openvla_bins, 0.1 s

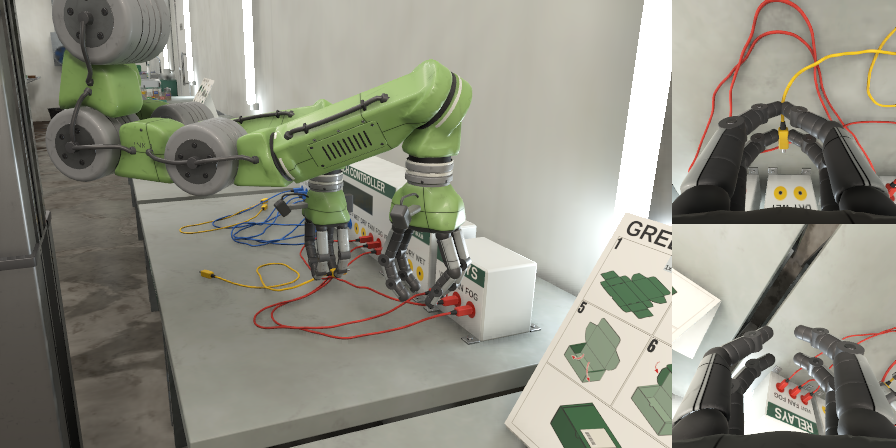R 117 88 783, 0 96 30, -86 -15 48, 22, tips 18 -19 147, 18 19 146, -18 19 147, -18 -19 146. L -18 81 1036, 0 96 29, -35 -27 90, 0, tips 18 2 147, 18 -8 147, -18 -12 146, -18 11 146. Base. Camera 454, 0 -96 -29

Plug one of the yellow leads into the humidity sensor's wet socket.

128 127 128 128 128 128 46 128 128 128 128 128 128 128 128 128 128 128 128 128 128 128 128 128 128 0 128 128 128 128 128 128 128 128 128 128 128 128 128 128 128
